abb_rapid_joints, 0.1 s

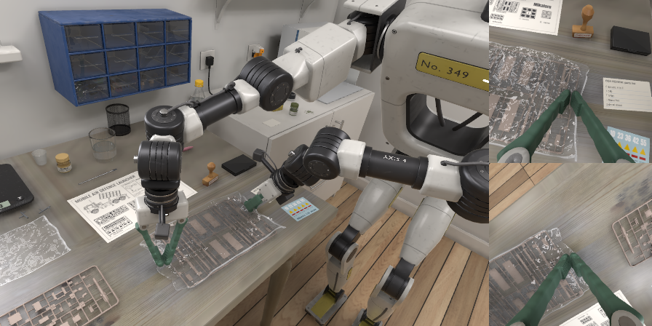R joints 100 8 -7 14 -54 -73 -17, 787 -295 42, 5 7 -100, 91 -41 2, 0. L joints 98 -17 -89 59 -54 -12 -114, 488 -295 35, 0 -53 -85, -100 0 0, 1. Torso joints 393. Camera 1053 112 630, -65 -52 -55, -68 72 12
T_ROB_R: MoveAbsJ [100.3,7.8,-7.5,13.9,-54.2,-72.6,-16.9], vmax, fine, tool0;
T_ROB_R: g_MoveTo 0.0;
T_ROB_L: MoveAbsJ [98.2,-17.5,-88.8,59.3,-53.7,-12.2,-114.3], vmax, fine, tool0;
T_ROB_L: g_MoveTo 1.3;
Set_torso [392.8];

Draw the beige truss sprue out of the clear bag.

T_ROB_R: MoveAbsJ [100.3,6.5,-5.9,12.8,-46.8,-75.6,-32.7], vmax, fine, tool0;
T_ROB_L: MoveAbsJ [98.1,-17.5,-88.9,59.1,-53.7,-12.1,-114.3], vmax, fine, tool0;
T_ROB_L: g_MoveTo 0.0;
